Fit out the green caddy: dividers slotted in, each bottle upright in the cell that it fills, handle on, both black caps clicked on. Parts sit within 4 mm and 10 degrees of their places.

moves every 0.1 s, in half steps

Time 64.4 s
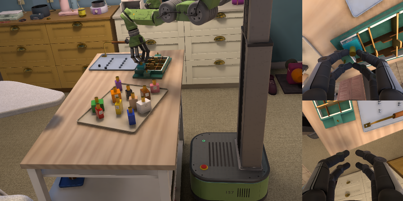C530 R493643745499600500411499546014t518485646i518515647m482515646r482486646e552603700 L473671664520597483568499573016t518516647i518484646m482492643r482508643e517596624

L507448475500514500500t500507500i500492500m500490502r500510502
R503498498500500500500 L514472453500526500500t500507500i500494500m500488503r500512503
L517492437500536500500i500495500m500488503r500512503
L518498432500540500500m500492502r500508502
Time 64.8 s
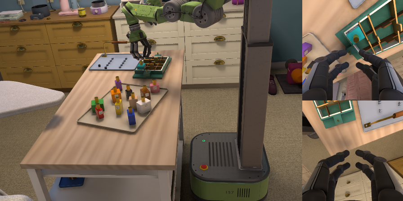C530 R493643745500600500411500546014t518485646i518515647m482515646r482486646e552603700 L475664656516597481579499562029t518523646i518478646m482482645r482518645e523596618

Re498498501 L516502428497542499500e539534456
L516504428497540499500r500503501
L519506429497540499500m500498500
L519504429498542501500
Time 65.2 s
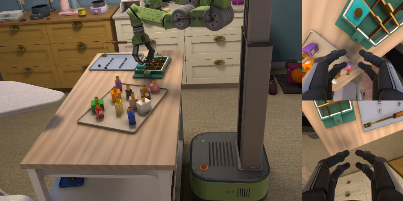C530 R493643745500600500411500546014t518485646i518515647m482515646r482486646e552603700 L478665642510597477593499536030t518523646i518477646m482477646r482523647e532602608

L518504427500542500500
L516504428500542500500
L517504430498542501500
R501498497 L519506429498540501500
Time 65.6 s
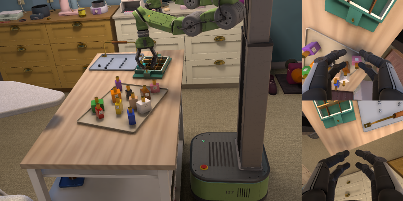C530 R493643745500600500411500546014t518485646i518515647m482515646r482486646e552603700 L481666628502597475600500507030t518523646i518477646m482476646r482523647e543608598

L519504429497540499500
L516506428499542498500
L517506430500542500500
L517508430498540501500
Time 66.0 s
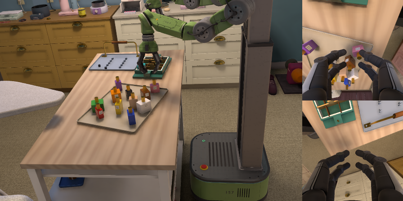C530 R493643745500600500411500546014t518485646i518515647m482515646r482486646e552603700 L484667615495597475598500481030t518523646i518477646m482476646r482523647e554613589

L516512435498536501500
L513516446498530501500
L510512469500520500500
L505504488
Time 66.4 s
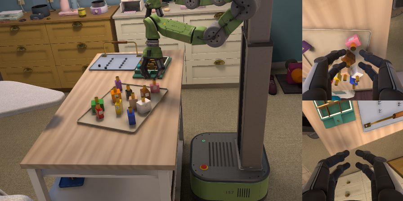C530 R493642745499600500411499546014t518485646i518515647m482515646r482486646e552603700 L487670603489597477591501458030t518523646i518477646m482476646r482523647e563616584

hold
hold
hold
hold
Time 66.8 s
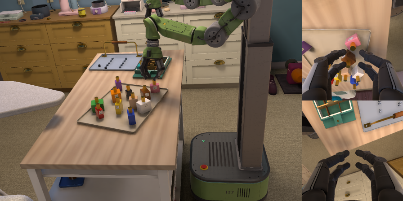C530 R493643745500600500411500546014t518485646i518515647m482515646r482486646e552603700 L487670603489597477590500457030t518523646i518477646m482476646r482523647e563616584

L502512499498498501500t500495501i500505501m500505501r500494500
L502526499t500490501i500510501m500510501r500488500
L502534499500498500500t500489500i500511500m500512500
L502532499t500496498i500505498m500505498r500495498
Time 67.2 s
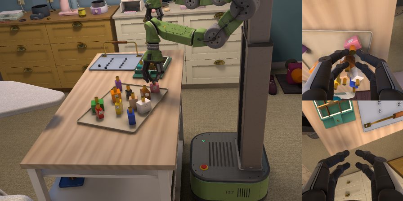C530 R493642745499600500411499546014t518485646i518515647m482515646r482486646e552603700 L487675603489597476591500458014t518514647i518485647m482486647r482513647e563618584

L502522499t500492496i500512495m500511495r500489495
L502508499500500500500t500488494i500518492m500516492r500484492
Lt500485494i500522491m500519492r500481492
Lt500485494i500521491
Lr500487494
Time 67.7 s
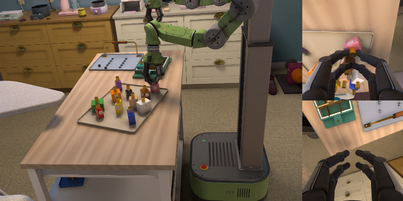C530 R493642745499600500411499546014t518485646i518515647m482515646r482486646e552603700 L487676603489597476591500458011t518513646i518486646m482494643r482505643e563618584

hold
L505488509500494500500i500521490
L508464526500484500500
L509452543500472500500
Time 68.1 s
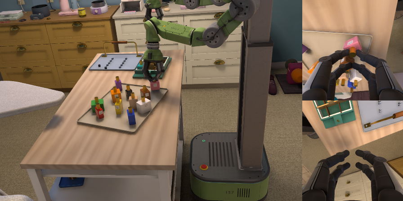C530 R493642745500600500411499546014t518485646i518515647m482515646r482486646e552603700 L487672606491597476594500465011t518513646i518486646m482494643r482505643e562617585

L511458554500464500500
L512472560500460500500
L514482564500458500500
L514486564500458500500
